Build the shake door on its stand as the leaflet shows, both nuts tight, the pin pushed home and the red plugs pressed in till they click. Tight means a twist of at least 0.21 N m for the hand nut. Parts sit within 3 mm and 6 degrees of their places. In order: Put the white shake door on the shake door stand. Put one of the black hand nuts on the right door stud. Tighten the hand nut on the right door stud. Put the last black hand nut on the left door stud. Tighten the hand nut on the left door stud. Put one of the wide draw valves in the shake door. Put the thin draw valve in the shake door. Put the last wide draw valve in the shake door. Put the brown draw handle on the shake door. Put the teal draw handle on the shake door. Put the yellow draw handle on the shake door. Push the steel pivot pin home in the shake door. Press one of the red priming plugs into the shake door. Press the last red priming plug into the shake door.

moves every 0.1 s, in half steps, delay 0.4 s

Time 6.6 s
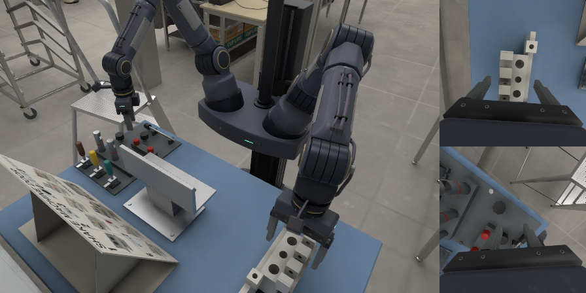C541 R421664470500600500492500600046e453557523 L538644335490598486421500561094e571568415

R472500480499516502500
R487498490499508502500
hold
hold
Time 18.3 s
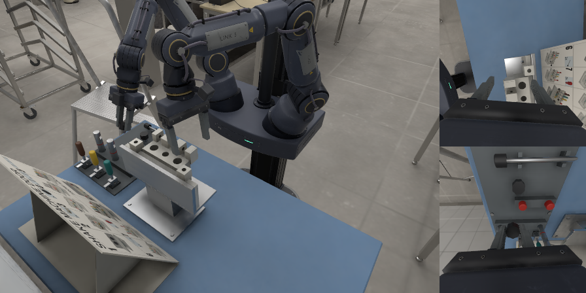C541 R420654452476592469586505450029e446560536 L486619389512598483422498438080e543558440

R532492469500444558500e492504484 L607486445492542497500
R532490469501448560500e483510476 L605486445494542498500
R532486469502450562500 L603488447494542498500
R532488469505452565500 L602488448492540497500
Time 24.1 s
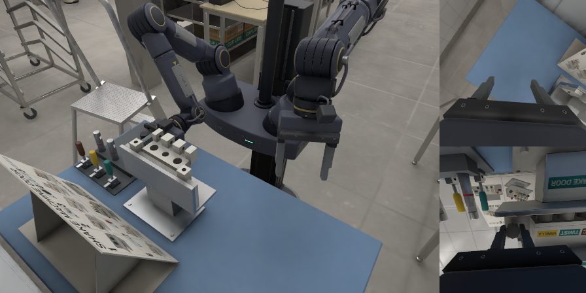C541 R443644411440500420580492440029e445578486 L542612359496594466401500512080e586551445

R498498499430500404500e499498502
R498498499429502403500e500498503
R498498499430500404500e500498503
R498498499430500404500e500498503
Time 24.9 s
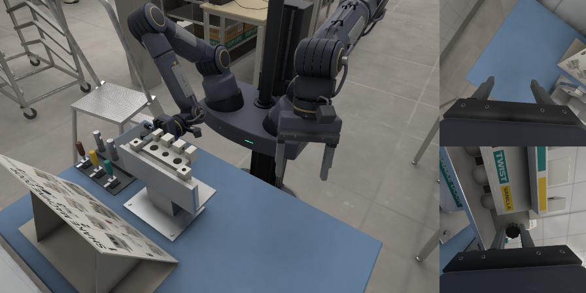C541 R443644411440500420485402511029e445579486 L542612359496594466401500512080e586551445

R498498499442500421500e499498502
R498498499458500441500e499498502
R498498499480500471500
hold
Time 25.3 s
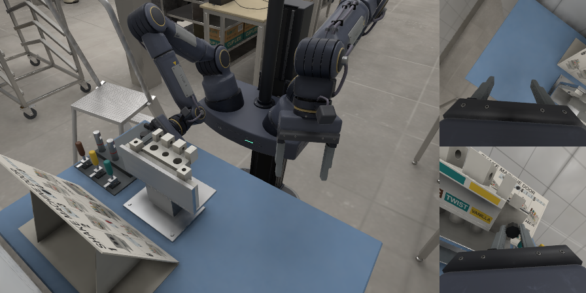C541 R443644411440500420428456554029e445578486 L542612359496594466401500512080e586551445

hold
R500498500502500501510
R502498501502500501506
R502498501502500501500
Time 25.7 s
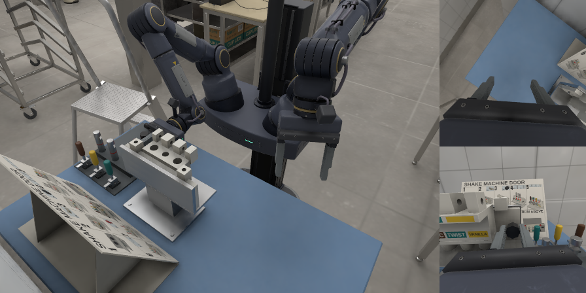C541 R443644411440500420420496560029e445578486 L542612359496594466401500512080e586551445

R500498503505500507500
R500498503525500533500
R500498503547500563500
R500498503562500582500
R500500503567500589500
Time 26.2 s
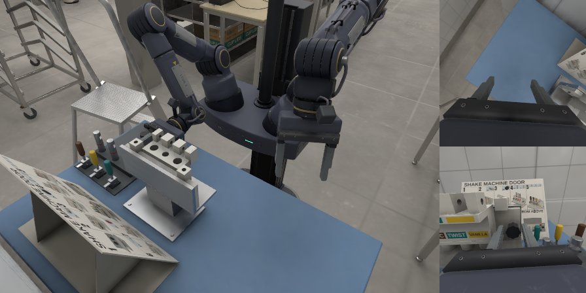C541 R443644411440500420420495560039e446578486 L542612358496594466401500512080e586551445

R500500503569500593500
R500498503569500593500
R500498503571500594500
R500498503569500593500e571482485
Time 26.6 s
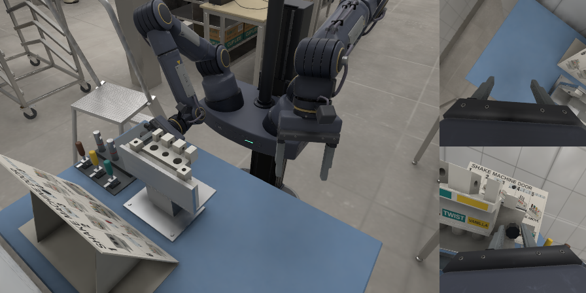C541 R443644411440500420435441548035e455573483 L542612358496594466401500512080e586551445

R500500503569500593500
R502498501569500593500
R500498503569500593500
R500498503568500592500
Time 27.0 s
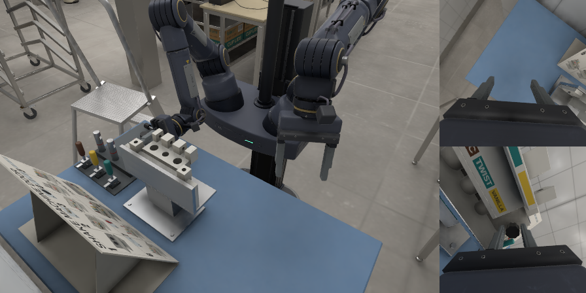C541 R443644411440500420483402513035e464570481 L542612358496594466401500512080e586551445

R500498503569500593500
R500500503569500593500e582508483
R500498503569500593500
R500498503571500594500
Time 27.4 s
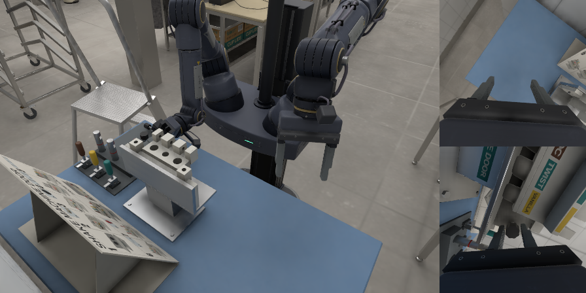C541 R443644411441500420553425461035e482568477 L542612358496594466401500512080e586551445

R499498504568500592500
R498500503568500592500e593534482
R499500502570500596500
R502498501569500593500
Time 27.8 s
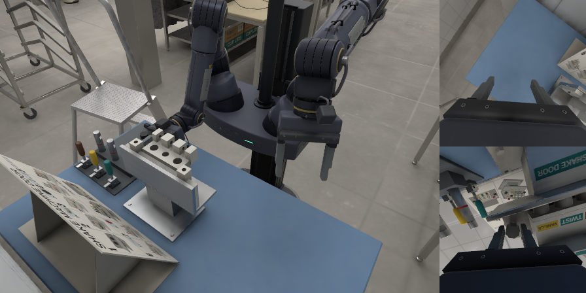C541 R443644411441500420580488441035e495569474 L542612358496594466401500512080e586551445

R500498503568500592500
R499498504568500592500e595570493
R499498504569500593500
R500498503569500593486
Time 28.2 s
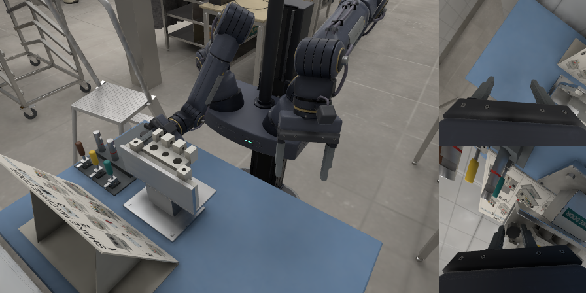C541 R443644411440500420555573460035e519578471 L542612358496594466401500512080e586551445

R499498504568500592500e578598501
R499500504568500592500
R500498503561500584500e539564503
R500498503546502562500e510516503
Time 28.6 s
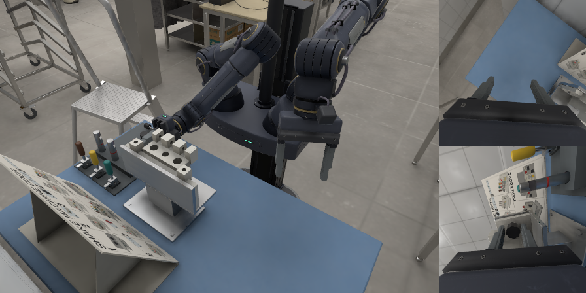C541 R443644411441500420502600499035e533589470 L542612358496594466401500512080e586551445

R500498503505500509500
R500498503463500453500
R499498502439502419500
R499498502429500406500
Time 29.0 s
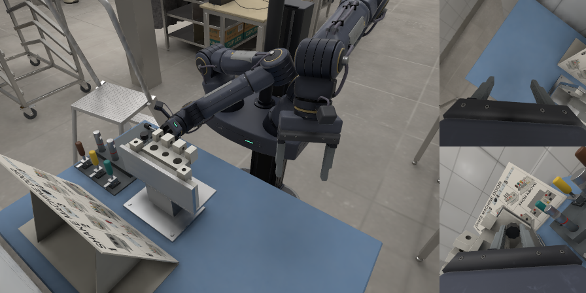C541 R443644411440500420444572542029e546607470 L542612358496594466401500512080e586551445

R500498503429500406500
R500498503429502406500e409424505
R502498501431502407500e424444506
R502498501431502407500
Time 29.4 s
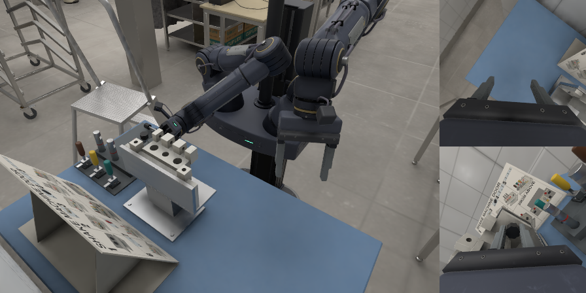C541 R443644411440500420467591525029e534590470 L542612358496594466401500512080e586551445

R502498501431500407500e416456510
R502498501431500407500
R502496501431502407500
R502496501429500406500
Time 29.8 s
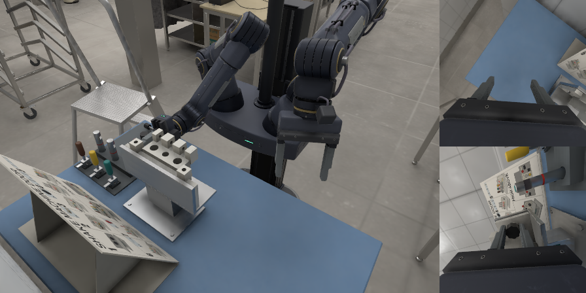C541 R443644411440500420525595482029e520579471 L542612358496594466401500512080e586551445

R500496503429500406500
R500496503431502407500
R500496503432502408500e428494514
R500496503429502406500
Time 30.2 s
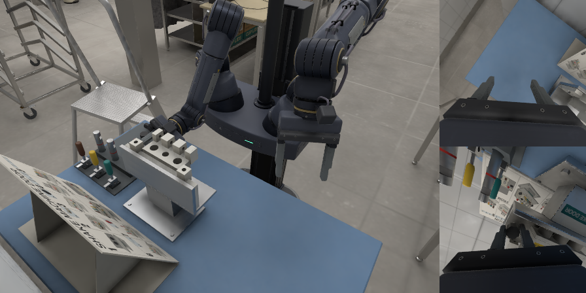C541 R443644411440500420573542446029e502571473 L542612358496594466401500512080e586551445

R500496503429502406500
R500496503431502407500
R499496502429502406500
R499498502429502403500
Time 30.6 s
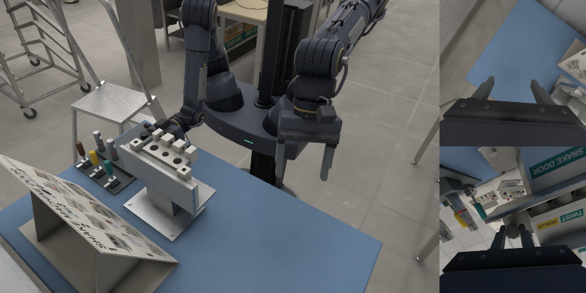C541 R443644411441500420574461445029e484568476 L542612358496594466401500512080e586551445

R499498502430502404500
R500498503432502408500
R500498503432502408500e446518516
R500498503430502404500
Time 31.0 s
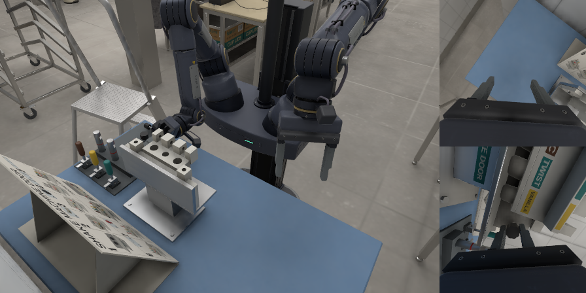C541 R443644411441500420518402487029e466570480 L542612358496594466401500512080e586551445

R500498503430500404500
R500498503432500408510
R502498501439500416506e459524513
R502498501449500429500e479512507
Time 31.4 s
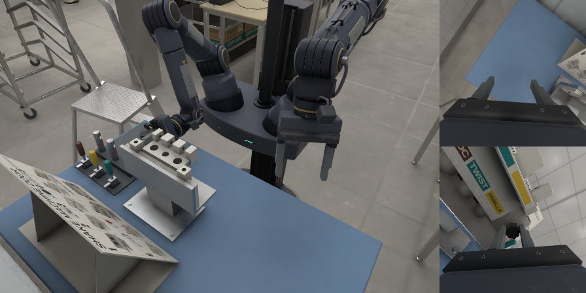C541 R443644411440500420454418535029e454574483 L542612358496594466401500512080e586551445

R502498501469500458500
hold
hold
hold
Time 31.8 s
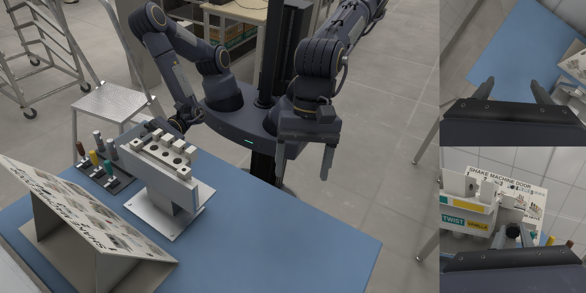C541 R443644411440500420423474558029e446578486 L542612358496594466401500512080e586551445

hold
hold
R500500503525500533500
R500500503549500567500
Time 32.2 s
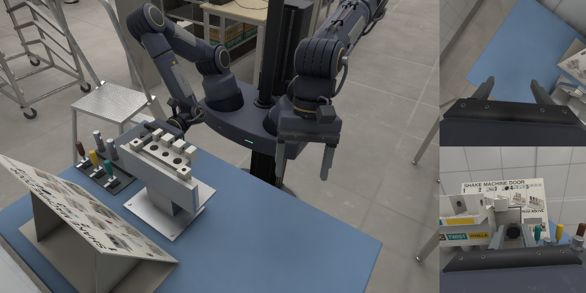C541 R443643411440500420420497560035e445579486 L542612358496594466401500512080e586551445

R500498503564500587500
R500498503567500589500e565470482
R500498503569500593500
R502498501569500593500
R499500502571500594500
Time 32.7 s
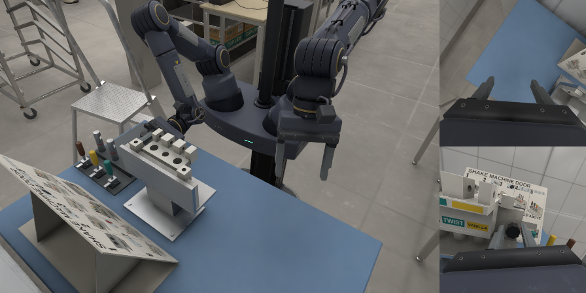C541 R443644411440500420427460555035e449576485 L542612358496594466401500512080e586551445

R499498502569500593500
R500498503571500594500
R500498503571500594500
R500498503569500593500e572496483
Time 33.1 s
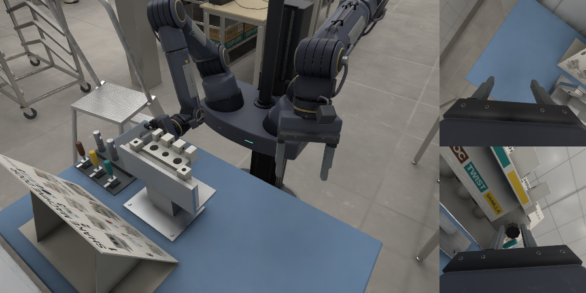C541 R443644411440500420473406520035e462571481 L542612358496594466401500512080e586551445

R500500503571500594500
R500498503569500593500
R499498504569500593500e580508482
R500498503569500593500
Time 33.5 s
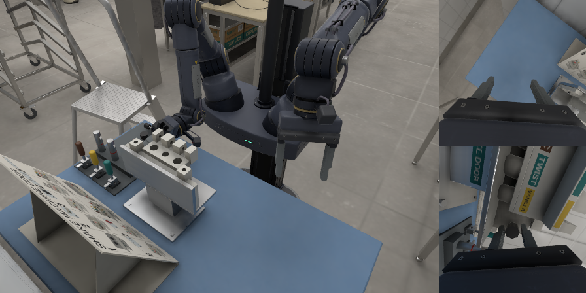C541 R443644411440500420538412471035e474568478 L542612358496594466401500512080e586551445

R500500503571500594500
R500500503569500593500
R500498503570500596500e594534485
R500498503570500596500
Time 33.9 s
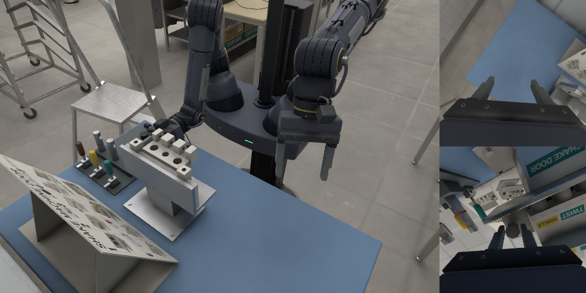C541 R443644411440501420579487441035e495569474 L542612358496594466401500512080e586551445

R500498503569500593500e598550489
R499498504571500594500
R500498503569500593500
R500500503569500593500e593582495
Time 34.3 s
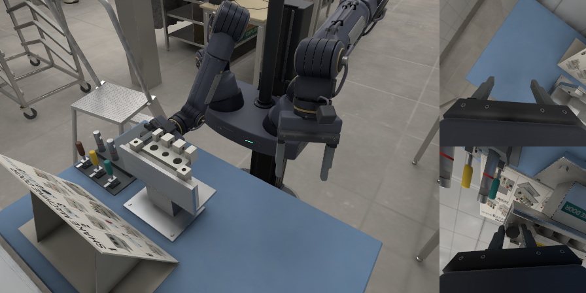C541 R443644411440500420566556451035e508573472 L542612358496594466401500512080e586551445

R499498502569500593485
R499498504571500594500
R499498504569500593500
R499498504561500584500e546574503
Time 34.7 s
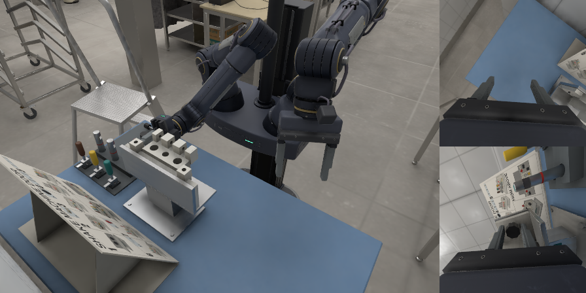C541 R443644411440500420503600498035e532589470 L542612358496594466401500512080e586551445

R499498502546500562500e514526501
R499498502505500509500e484468498
R499498502462500452500
R499498502438502418500
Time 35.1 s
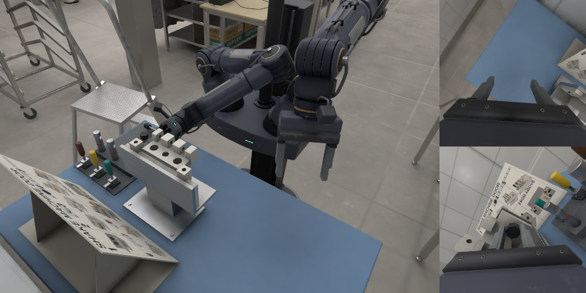C541 R443644411440500420444572542029e546607470 L542612358496594466401500512080e586551445

R499498502431502407500
R499498502428502404500
R499498502426502403500
R499498502428502404500e418440507
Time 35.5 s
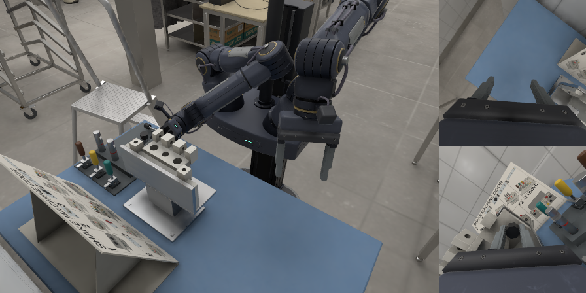C541 R443644411440500420452580536029e542600470 L542612358496594466401500512080e586551445

R500498500429502403500
R500498500429502406500e416456510
R502498501431500407500
R502498501429500406500
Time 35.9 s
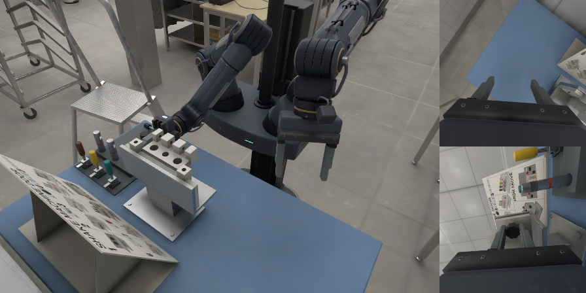C541 R443644411440500420516598488029e524582470 L542612358496594466401500512080e586551445

R502498501429502406500
R502498501429500406500e416482515
R500498500431502407500
R500498500431502407500
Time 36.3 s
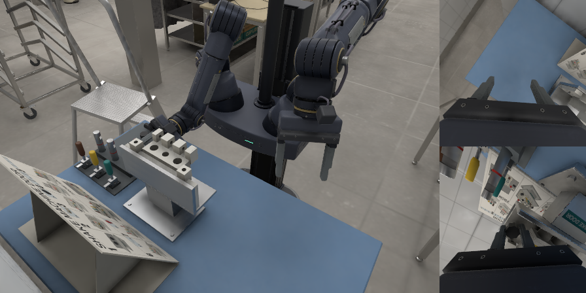C541 R443644411440500420569551449029e506572472 L542612358496594466401500512080e586551445

R500498500431500407500
R502498501429500406500
R502498501431502407500
R502498501432500405500e438506514
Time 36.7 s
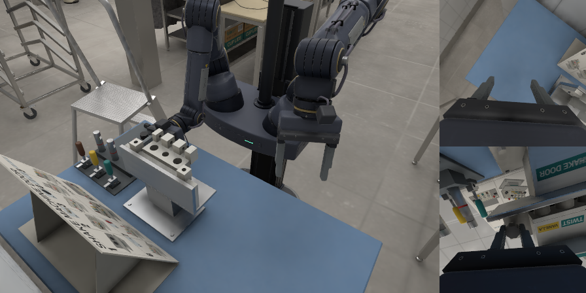C541 R443644411440500420574461445029e484568476 L542612359496594466401500512080e586551445

R502498501431500407500
R502498501430500404500
R502498501430500404500
R502498501432500405500
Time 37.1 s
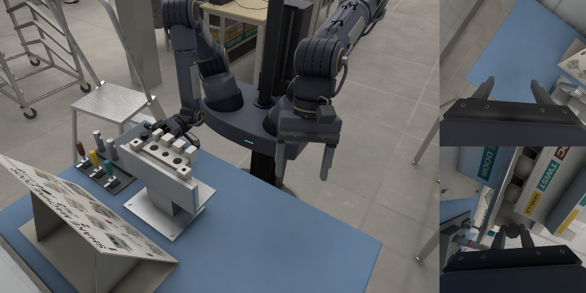C541 R443644411440500420527406481029e470569479 L542612358496594466401500512080e586551445

R502498501430500404500
R502498501432500405500
R502498501434500407510
R502498501437500415506e460522515
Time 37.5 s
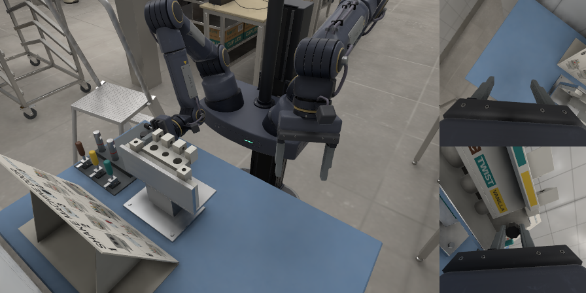C541 R443644411440500420469408524029e460572481 L542612358496594466401500512080e586551445

R502498501448500431500e485508506
R502498501469500458500
hold
hold
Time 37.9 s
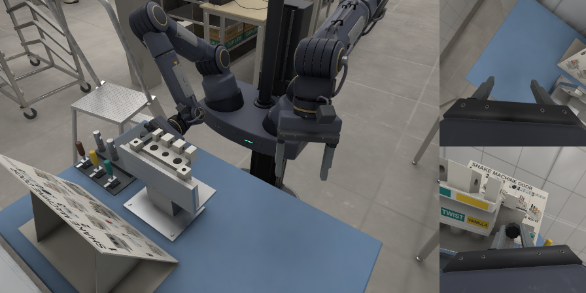C541 R443644411440500420425466556029e447577485 L542612358496594466401500512080e586551445

hold
hold
R499500502500500500500
hold
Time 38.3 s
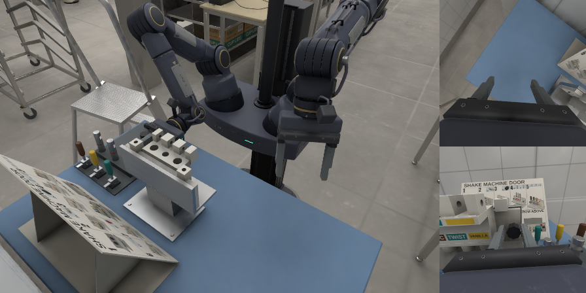C541 R443644411440500420420497560035e445579486 L542612358496594466401500512080e586551445

R500498503
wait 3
R500500503525500533500
R500500503549500567500
R502498501564498587500
R502498501567500589500
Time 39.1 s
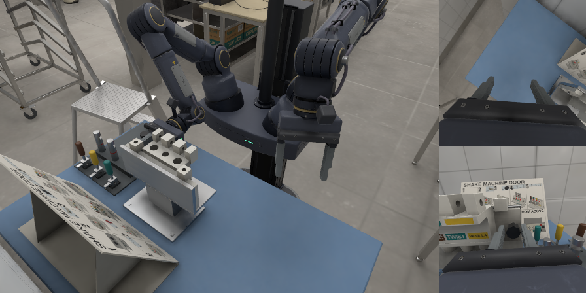C541 R443644411440500420420496560035e445579486 L542612358496594466401500512080e586551445

R500498503569500593500
R500498503571500594500e568476482
R499498502571500594500
R502498501569500593500
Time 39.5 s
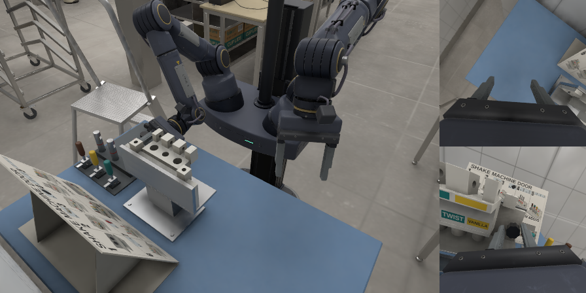C541 R443644411440500420430452552035e452575484 L542612358496594466401500512080e586551445

R500498503571500594500
R500498503569500593500
R500498503569500593500e573494482
R500500503571500594500
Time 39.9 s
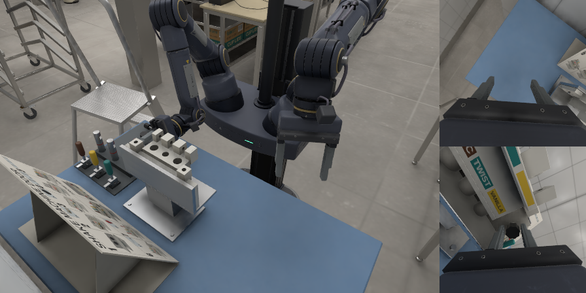C541 R443644410440500420490401507035e468569480 L542612358496594466401500512080e586551445

R500498503571500594500
R500500503569500593500
R500498503569500593500e582514483
R500498503570500596500
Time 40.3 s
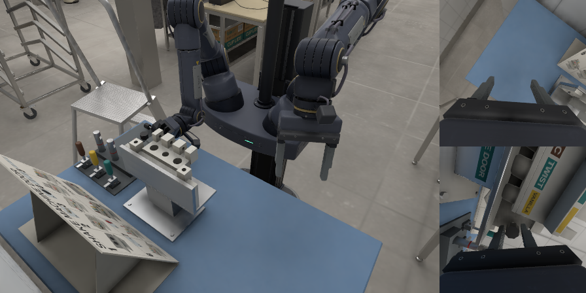C541 R443644411440500420545418466035e478568477 L542612358496594466401500512080e586551445

R500498503568500592500
R498500503569500593500e592534486
R498498503569500593500
R500498503569500593500
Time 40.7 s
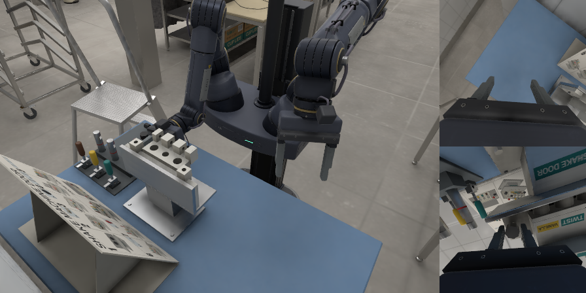C541 R443644411440501420579488440035e495569474 L542612358496594466401500512080e586551445

R500498503569500593500e597558490
R500500503569500593500
R500498503569500593500
R499498504568500592485e587590497
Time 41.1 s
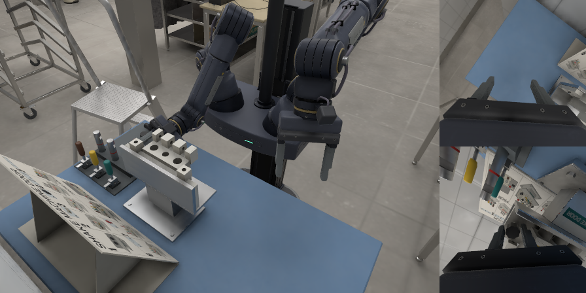C541 R443644410440500420561565455035e513575471 L542612358496594466401500512080e586551445

R499498504569500593500
R500498503568500592500
R500496503561500584500e545570505
R500496503546500562500e513522503
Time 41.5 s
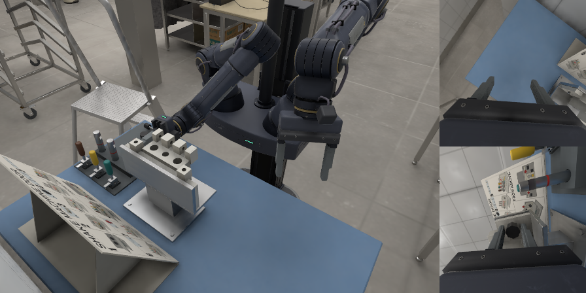C541 R443644410440500420503600498035e532589470 L542612358496594466401500512080e586551445

R500496503504500508500e481466498
R500496503463500453500
R500496503439500419500
R500498503430502409500
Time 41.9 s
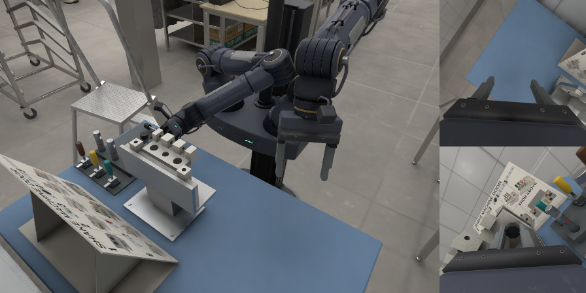C541 R443644410440501420440566545029e546608470 L542612358496594466401500512080e586551445

R500498503431502407500
R500498503429502406500
R500498503431500407500e418442507
R500498503431500407500
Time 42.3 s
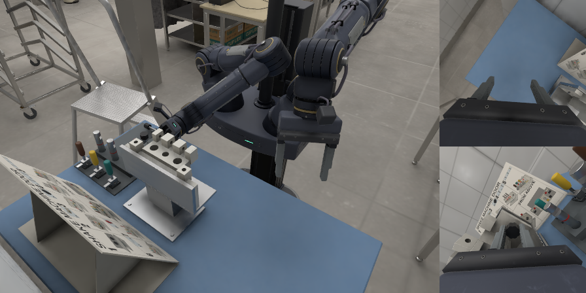C541 R443644410440500420460587530029e538595469 L542612358496594466401500512080e586551445

R500498503432502408500e419458509
R500498503429502406500
R502498501431502407500
R502498501431502407500
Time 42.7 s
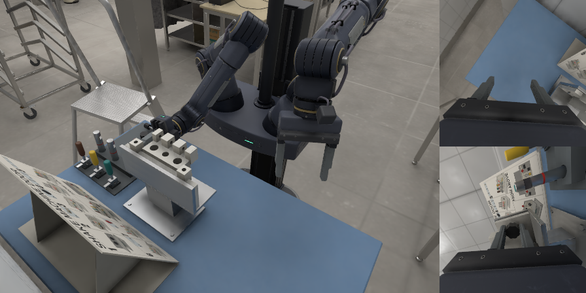C541 R443644410440500420532592476029e516577471 L542612358496594466401500512080e586551445

R502498501429502406500
R502498501429502406500
R502498501431502407500e428494514
R502498501431502407500
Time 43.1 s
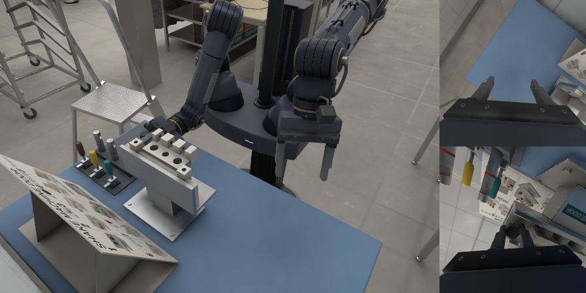C541 R443644410440500420576532444029e497569474 L542612358496594466401500512080e586551445

R502498501432502405500
R502498501432502405500
R502498501430500404500
R502498501430500404500
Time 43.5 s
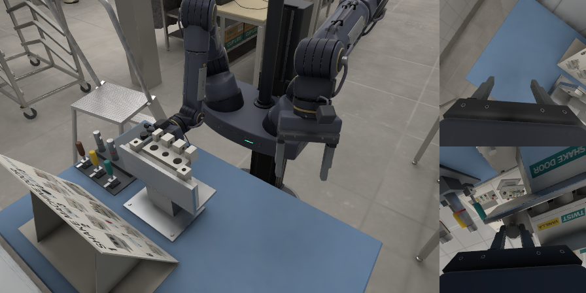C541 R443644411440500420570451448029e480568477 L542612358496594466401500512080e586551445

R502498501430500404500
R502498501430500404500e444516517
R503498500430500404500
R503498500432500408500
